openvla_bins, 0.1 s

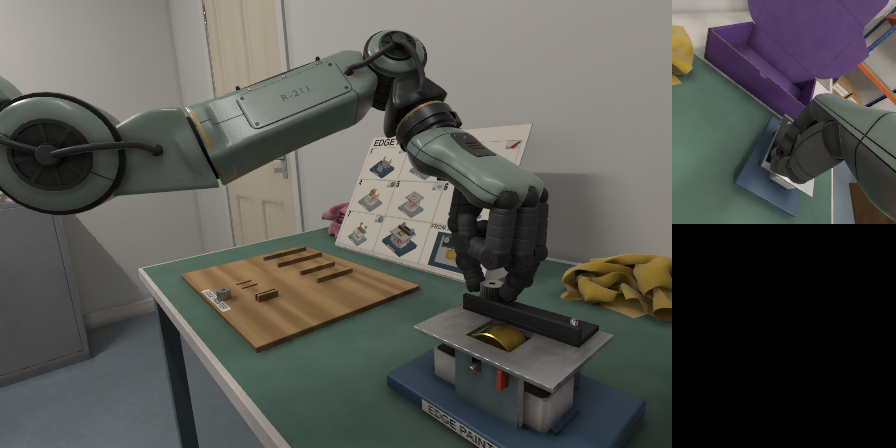R 164 60 397, 5 98 19, 59 13 -80, 7, tips 20 38 149, 21 75 150, 8 54 84, -14 50 74. Camera 251, -7 -98 -20

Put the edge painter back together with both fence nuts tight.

128 128 128 128 128 128 28 128 127 128 128 129 128 128 128 128 128 128 128
